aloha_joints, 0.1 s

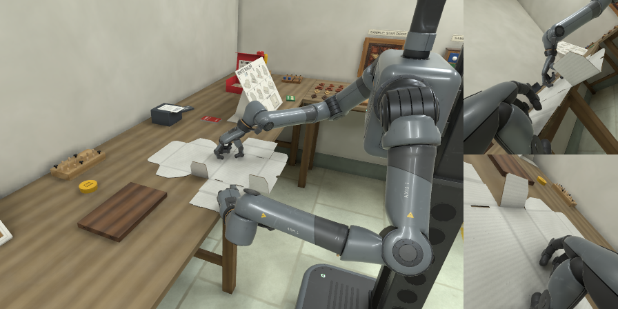R joints 30 34 -47 98 29 -58 28, 600 -76 782, 0 1 -100, 89 46 1, 27, tips 17 16 107, 27 76 109, 6 44 75, -13 40 67. L joints -14 33 4 110 99 -55 -72, 471 226 782, 34 -49 -80, -46 66 -60, 30, tips 17 -14 108, 27 -78 109, 6 -44 75, -13 -40 67. Torso joints 624. Base. Camera 181 955 1395, 32 -82 -47, -93 -38 2
[-0.251, 0.572, 0.061, 1.918, 1.735, -0.963, -1.249, 0.32, 0.017, -0.014, 0.108, 0.027, -0.078, 0.109, 0.006, -0.044, 0.075, -0.013, -0.040, 0.067, 0.521, 0.599, -0.812, 1.705, 0.506, -1.018, 0.484, 0.28, 0.017, 0.016, 0.107, 0.027, 0.076, 0.109, 0.006, 0.044, 0.075, -0.013, 0.040, 0.067, 0.624, 0.000, 0.000, 0.000]

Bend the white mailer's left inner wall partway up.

[-0.200, 0.577, 0.039, 1.900, 1.709, -0.951, -1.210, 0.32, 0.017, -0.015, 0.107, 0.027, -0.078, 0.109, 0.006, -0.044, 0.075, -0.013, -0.040, 0.067, 0.519, 0.590, -0.826, 1.677, 0.511, -1.014, 0.479, 0.31, 0.019, 0.013, 0.107, 0.027, 0.076, 0.110, 0.006, 0.044, 0.074, -0.013, 0.040, 0.066, 0.623, 0.000, 0.000, 0.000]
